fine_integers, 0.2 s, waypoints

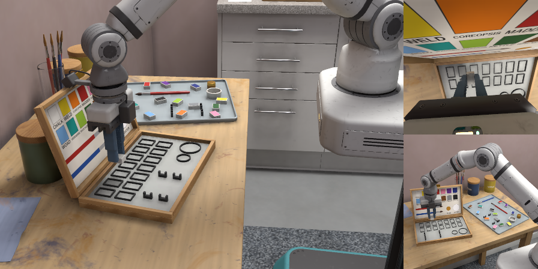R 584 377 71, -1 -1 -100, -12 -99 1, 18. Base. Camera 256 1202 562, 16 -87 -46, -98 -17 -1
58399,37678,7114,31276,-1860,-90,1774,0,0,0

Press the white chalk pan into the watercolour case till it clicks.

59591,42359,6583,31337,-1903,-47,23,15,0,-1
